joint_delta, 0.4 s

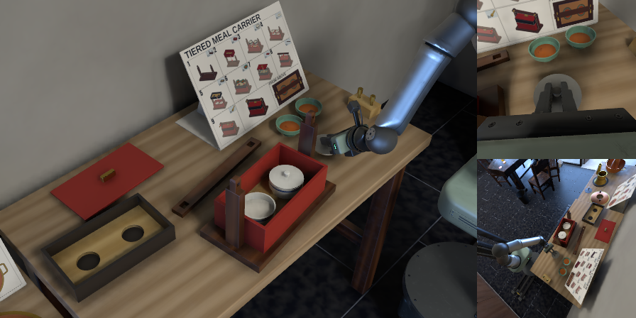R joints -35 30 29 122 89 -63 141, 430 333 836, 80 -16 -59, -19 -98 0, 14. Torso joints 384. Base. Camera -254 1359 1849, 53 -52 -67, -69 -72 1

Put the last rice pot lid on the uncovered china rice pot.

R456427557497588473427486 B500500500
